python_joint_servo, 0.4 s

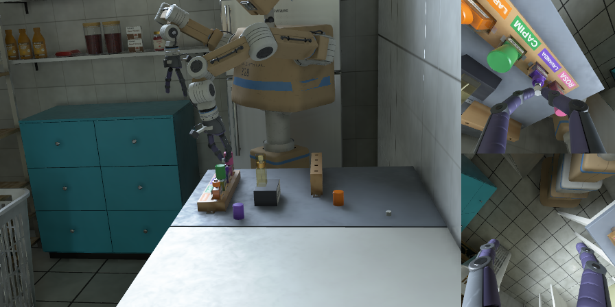R joints 132 42 -104 126 -84 32 83, 308 -270 271, 0 0 -100, 0 100 0, 126, tips 0 -74 146, 0 74 147. L joints 105 9 -131 65 -69 41 -122, 428 223 112, -26 -1 -97, 8 -100 -1, 9, tips 0 13 146, 0 -13 146. Torso joints 528. Base. Camera 1321 1584 581, -54 -80 -27, -81 58 -7
right.servo_j([2.301, 0.735, -1.815, 2.207, -1.458, 0.566, 1.442])
right.gripper.move(0.126)
right.move_thumb(0.000, -0.074, 0.146)
right.move_index(0.000, 0.074, 0.147)
left.servo_j([1.841, 0.159, -2.290, 1.136, -1.204, 0.719, -2.136])
left.gripper.move(0.009)
left.move_thumb(0.000, 0.013, 0.146)
left.move_index(0.000, -0.013, 0.146)
torso.move(0.528)
base.move(0.000, 0.000, 0.000)

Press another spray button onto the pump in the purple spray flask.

right.servo_j([2.301, 0.735, -1.815, 2.205, -1.458, 0.566, 1.441])
left.servo_j([1.820, 0.157, -2.293, 1.128, -1.190, 0.706, -2.132])
left.gripper.move(0.000)
left.move_thumb(0.000, 0.007, 0.143)
left.move_index(0.000, -0.003, 0.142)
